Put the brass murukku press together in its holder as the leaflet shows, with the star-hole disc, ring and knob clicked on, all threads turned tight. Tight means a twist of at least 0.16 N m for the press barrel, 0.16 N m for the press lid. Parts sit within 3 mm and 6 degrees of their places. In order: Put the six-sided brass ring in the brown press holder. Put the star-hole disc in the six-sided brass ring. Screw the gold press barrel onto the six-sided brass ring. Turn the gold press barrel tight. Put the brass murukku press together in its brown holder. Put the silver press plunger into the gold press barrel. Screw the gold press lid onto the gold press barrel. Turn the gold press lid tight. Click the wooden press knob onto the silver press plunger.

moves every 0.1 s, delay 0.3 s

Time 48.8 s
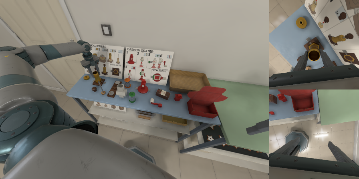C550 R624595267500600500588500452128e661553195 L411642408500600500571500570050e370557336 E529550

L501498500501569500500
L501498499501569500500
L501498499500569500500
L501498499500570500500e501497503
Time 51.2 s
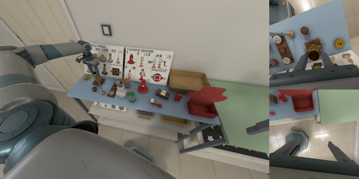C550 R624595267500600500588500452128e661553195 L411642408500600500408500539050e370556336 E529550

hold
L500499499500487500500
L499499499500466500500
L499499499500446500500
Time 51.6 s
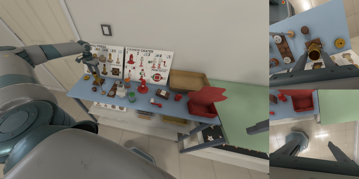C550 R624596267500600500588500452128e661553195 L411642408500600500408500539056e370556336 E529550

L500499499500436500500
L500498499500434500500
L500499499500433500500e501498503
L500499498500433500500
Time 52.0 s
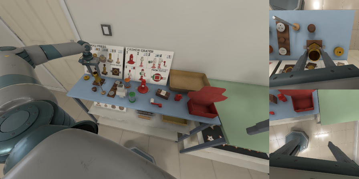C550 R624596267500600500588500452128e661553194 L411642408500600500400500497056e370557336 E529550

L500499499500433500500
L500499499500433500500
L500499499500433500500
L500499499500445500495
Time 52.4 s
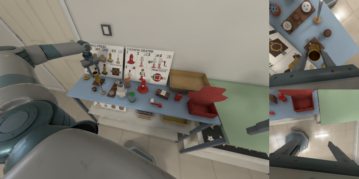C550 R624595267500600500588500452128e661553194 L411642408500600500434500425056e370556336 E529550

L500498499500467500500
L500498499500487500495
hold
hold
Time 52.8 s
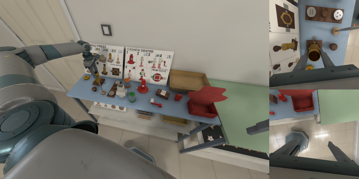C550 R624595267500600500588500452128e661553195 L411642408500600500503500400051e370557336 E529550

hold
L500498499500512500495
Re499500501 L500499499500534500500e502497503
L500499499500554500500
L500499499500565500500
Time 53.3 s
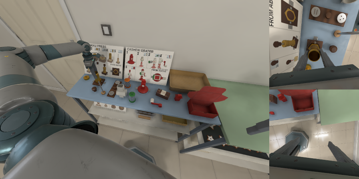C550 R624595267500600500588500452128e661553195 L411642408500600500509500400050e370557336 E529550

L501499499500567500500
L500499499500568500500
L501499499500568500500
L501499500500568500500
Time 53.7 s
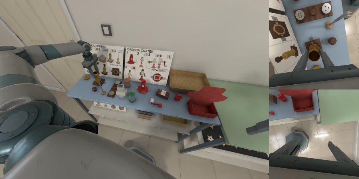C550 R624596267500600500588500452128e661553195 L411642408500600500456500410050e370557336 E529550

L501498500501562500500e501498503
L501498500501542500500
L501498499501521500500
L501498499500507500505
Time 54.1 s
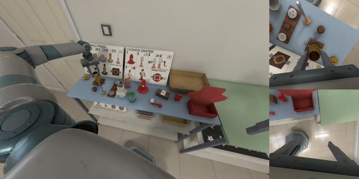C550 R624596267500600500588500452128e661553195 L411642408500600500404500471050e370557336 E529550

hold
hold
hold
hold
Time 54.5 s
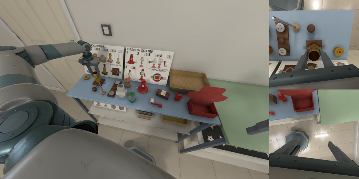C550 R624595267500600500588500452128e661553195 L411642408500600500400500508050e370556336 E529550

L501498499500501500516
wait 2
L500499499
L500497499
L500489499
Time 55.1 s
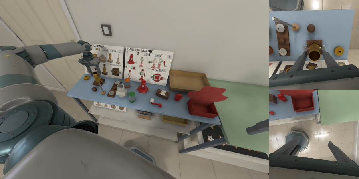C550 R624596267500600500588500452128e661553195 L411642408500600500400500509066e370556336 E529550

L500477498501498500500
L501460495500495500500
L505448489500488500500
L515447473500475500500
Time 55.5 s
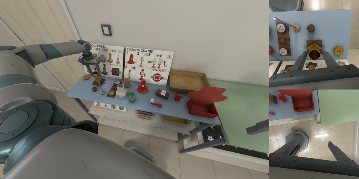C550 R624596267500600500588500452128e661553194 L411640408500600500400500509066e370556336 E529550

L523454457500463500495
L529467445500455500500
L530478441499453500495
L531490441499456500495
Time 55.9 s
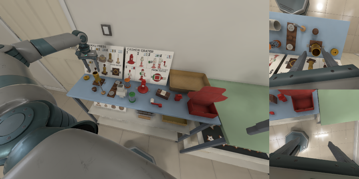C550 R624596267500600500588500452128e661553194 L414624403500600501401500489066e367554333 E529550

L530499445499461499495
L523509457499472499495
L515514471498482499495
L507512485498491499495
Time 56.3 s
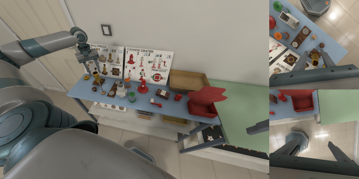C550 R624596267500600500588500452128e661553195 L425617384500600501421501439054e362553327 E529550

L503506493499496500495
L501501497500499500495
L500499498500500500495
L500499498500500500495
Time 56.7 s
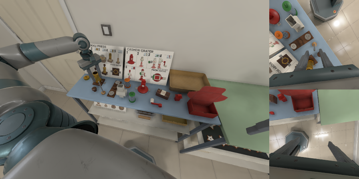C550 R624596267500600500588500452128e661553195 L430621374500600500436500423044e361554325 E529550

L500499499
L500501499
L500508499
L500516499
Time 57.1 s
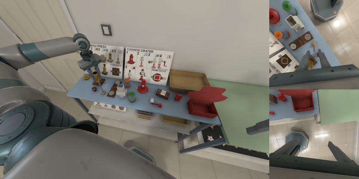C550 R624596267500600500588500452128e661553195 L430621374500600500436500423036e361554325 E529550

L500524499
L499528499
L499526499
L499519499
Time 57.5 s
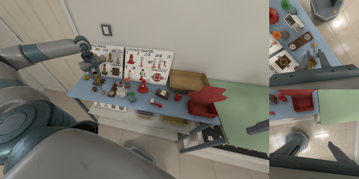C550 R624596267500600500588500452128e661553195 L430624374500600500436500423036e361554325 E529550

L500510499
hold
hold
hold
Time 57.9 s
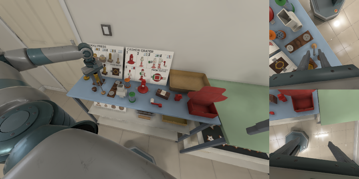C550 R624596267500600500588500452128e661553195 L430633374500600500436500423036e361556325 E529550

L500499499500500500464
hold
hold
hold
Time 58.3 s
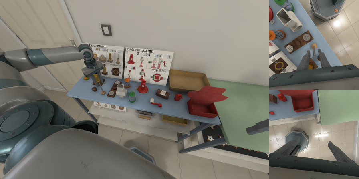C550 R624596267500600500588500452128e661553195 L430634374500600500436500423033e361556325 E529550

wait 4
L499499499
hold
hold
L499488499500496500500
L499474500500490500500
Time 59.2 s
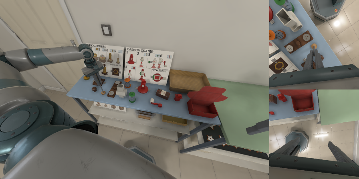C550 R624596267500600500588500452128e661553195 L430634374500600500436500423009e361556325 E529550

L497455505500477500500
L494442509500464500500
L491438516500452500500
L488441522500447500500
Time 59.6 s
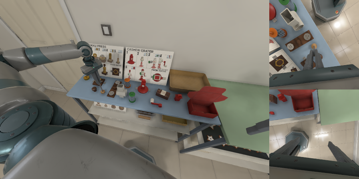C550 R624596267500600500588500452128e661553195 L430629374500600500442500419009e361555325 E529550

L484449528500444500500
L481455534500444500500
L478463539500443500500
L476470544500444500500
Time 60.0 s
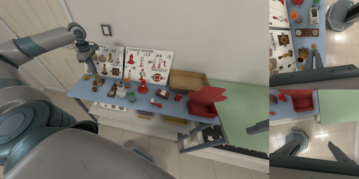C550 R624596267500600500588500452128e661553195 L426608381500600500495500400009e362553326 E529550

L472483550500446501500e517493519
L472497551501450501500e517492519
L478512540501462501500e513496515
L486521524501475501500
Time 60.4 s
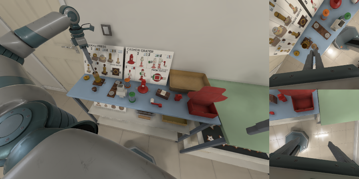C550 R624596267500600500588500452128e661553195 L419596395501600499560499420009e366551331 E529550

L493518510501488501500
L497509502501495501500
hold
hold
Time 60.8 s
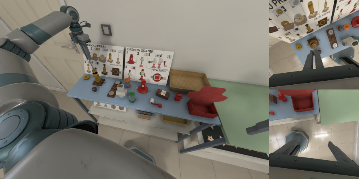C550 R624596267500600500588500452128e661553194 L411600408501600499589499453009e370550336 E529550

hold
L500503499
L500508499
L500512499
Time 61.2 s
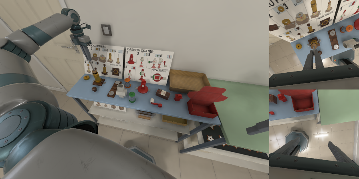C550 R624596267500600500588500452128e661553194 L411601409500600500590500456009e370550336 E529550

L501516499
L501527499
L501538499
L500547499
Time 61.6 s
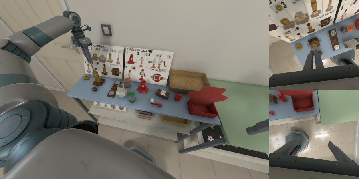C550 R624596267500600500588500452128e661553194 L411604409500600500590500456009e370551336 E529550

L500548499
L500540498
L500528498
L500514498
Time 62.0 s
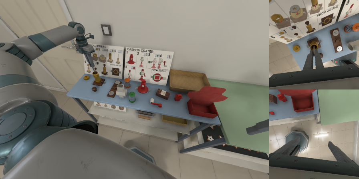C550 R624596267500600500588500452128e661553194 L411618409500600500590500456009e369553335 E529550

L500505499500500500514
hold
hold
hold
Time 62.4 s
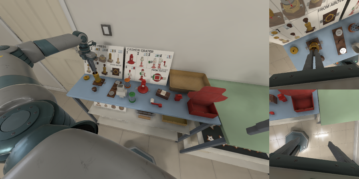C550 R624596267500600500588500452128e661553194 L411628409500600500590500456009e369556335 E529550

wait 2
L500488499
L500474499500498500500
L497454500500490500500
L492443502500479500500
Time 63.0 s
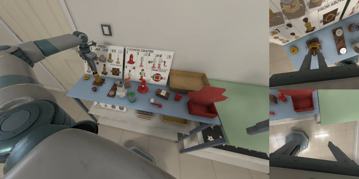C550 R624596267500600500588500452128e661553195 L411628409500600499590500456023e369556335 E529550

L476454507500465500500
L461477513500455500540
L453507516500449500540
Re499500501 L454528516500446501539e500502500
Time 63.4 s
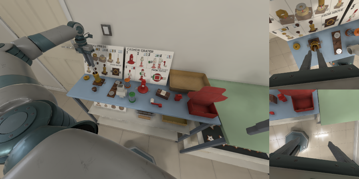C550 R624596267500600500588500452128e661553195 L409613410500600500595500470023e369554335 E529550

L459541514500446501500
L464545513500446501500
L467549512501446501500
L469553511501446501500
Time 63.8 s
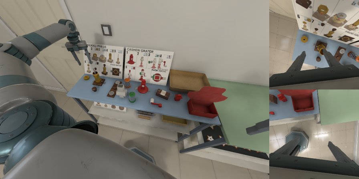C550 R624596267500600500588500452128e661554194 L394616415501600499595500531076e369554334 E529550

L471557510501449501500
L473559508501454501500
L481551505501466501500e511512510
L489539503501478501500
